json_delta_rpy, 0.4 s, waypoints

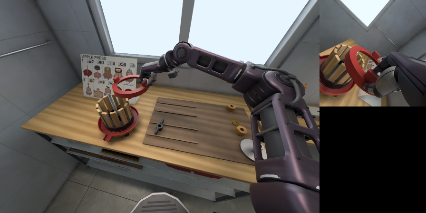R 542 42 264, 10 30 -95, 28 91 31, 6, tips 13 25 104, 13 51 105, 5 38 53, -9 36 47, -18 35 43. Base. Camera 133 -5 525, 71 -3 -70, -4 -100 0

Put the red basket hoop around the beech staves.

{"arm": {"position": {"x": -36.3, "y": 100.3, "z": 19.0}, "rotation": {"roll": -0.4, "pitch": 0.2, "yaw": 3.4}, "grip": 0.00, "thumb": {"thumb_x": 2.2, "thumb_y": 18.8, "thumb_z": -6.8}, "index": {"index_x": 2.8, "index_y": -17.6, "index_z": -7.5}, "middle": {"middle_x": 0.0, "middle_y": 0.0, "middle_z": -0.1}, "ring": {"ring_x": -0.1, "ring_y": 0.2, "ring_z": -0.4}, "little": {"little_x": 0.5, "little_y": -0.5, "little_z": 0.5}}}
